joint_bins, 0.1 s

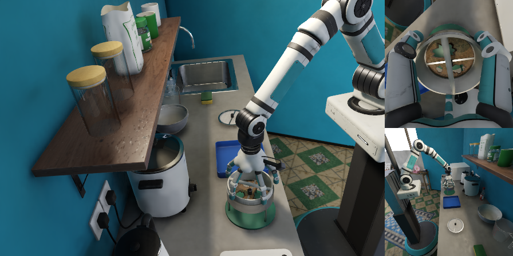R joints -16 29 107 -1 44 25, 577 147 134, 0 -1 -100, 99 -13 0, 153, tips 0 -85 147, 80 -26 147, 50 69 147, -50 68 147, -80 -26 147. Torso joints 806. Camera 798 820 869, -6 -82 -57, -98 16 -12

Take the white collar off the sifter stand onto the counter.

128 128 128 128 128 128 227 128 130 128 126 129 128 132 133 128 130 126 128 130 129 128 128
